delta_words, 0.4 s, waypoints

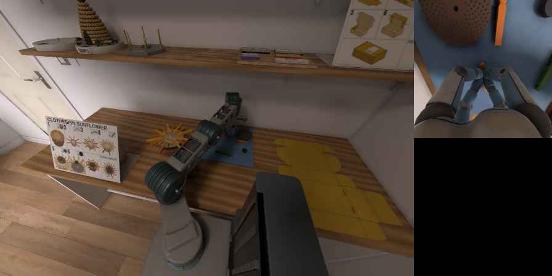R 138 635 701, 0 100 0, -85 0 -53, 3, tips 0 -11 157, 11 0 157, 0 11 157, -11 0 158. Base. Head -78 44. Camera 675, 0 69 72, 100 0 0

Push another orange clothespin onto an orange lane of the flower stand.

R up 5 open 20t500488500i513500500m500511500r487500500 B500500500 E500500
